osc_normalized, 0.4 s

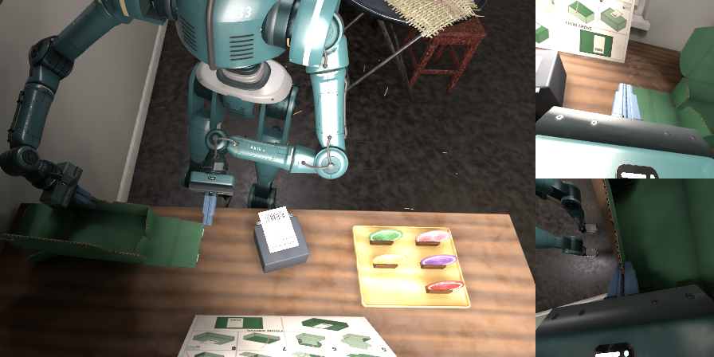R 472 -252 47, -9 44 -89, 98 20 0, 3. L 437 78 91, 92 20 -34, 22 -98 0, 0. Base. Camera 755 301 939, -50 -12 -86, -30 95 5

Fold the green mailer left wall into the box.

[0.008, -0.017, 0.081, 0.114, 0.032, -0.007, 0.99, 0.101, -0.027, -0.357, 0.000, 0.000, 0.000, 0.91, 0.000, 0.000, 0.000]
